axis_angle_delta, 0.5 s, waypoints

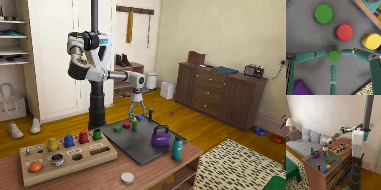R 481 -79 85, 0 0 -100, -2 100 0, 44, tips 0 -29 199, 25 14 199, -24 14 199. Base. Camera 1262 -1061 738, -56 75 -35, 78 62 8

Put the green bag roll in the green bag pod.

position: -0.1 0.0 -1.2; rotation: -0.18 -0.80 0.57 0.1; gripper: 2.8; thumb: 0.0 1.0 0.0; index: -0.7 -0.4 0.0; middle: 0.7 -0.4 0.0
base: 0.0 0.0 0.0
